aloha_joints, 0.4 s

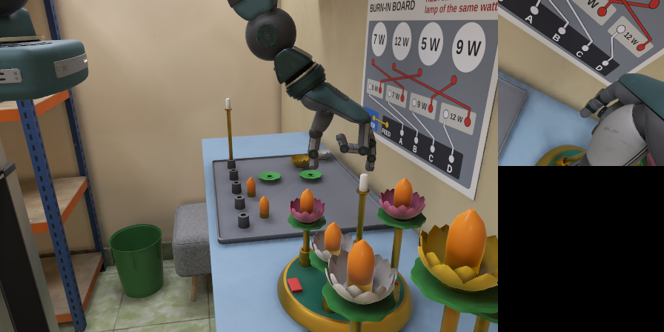R joints 19 47 109 -12 0, 603 -171 965, 0 0 -100, 95 -32 0, 51, tips 15 2 125, 15 92 126, 6 44 73. Torso joints 790. Base. Camera 371 -736 1193, 13 92 -36, 99 -15 -3
[0.331, 0.813, 1.895, -0.216, -0.004, 0.53, 0.015, 0.002, 0.125, 0.015, 0.092, 0.126, 0.006, 0.044, 0.073, 0.790, 0.000, 0.000, 0.000]

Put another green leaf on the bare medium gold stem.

[0.171, 0.841, 1.998, -0.344, 0.000, 0.53, 0.015, 0.002, 0.125, 0.015, 0.093, 0.125, 0.006, 0.044, 0.074, 0.790, 0.000, 0.000, 0.000]
